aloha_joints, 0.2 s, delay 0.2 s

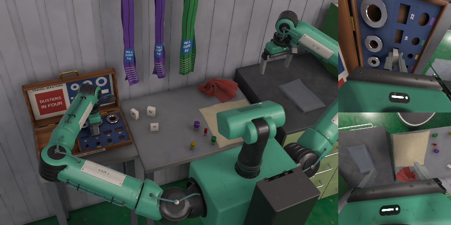R joints 152 60 -116 103 -54 111 -137, 442 -363 320, 0 0 -100, -1 100 0, 110. L joints 113 53 -113 91 104 -85 -59, 626 365 53, -1 0 -100, -100 6 1, 14. Torso joints 456. Base. Camera -528 555 1282, 65 -30 -70, -40 -92 3
[1.972, 0.923, -1.980, 1.583, 1.813, -1.491, -1.028, 0.12, 2.647, 1.040, -2.016, 1.805, -0.949, 1.946, -2.387, 1.00, 0.456, 0.000, 0.000, 0.000]

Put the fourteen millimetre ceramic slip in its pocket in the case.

[1.973, 0.925, -1.978, 1.592, 1.812, -1.492, -1.020, 0.00, 2.647, 1.041, -2.016, 1.806, -0.949, 1.946, -2.387, 1.00, 0.456, 0.000, 0.000, 0.000]
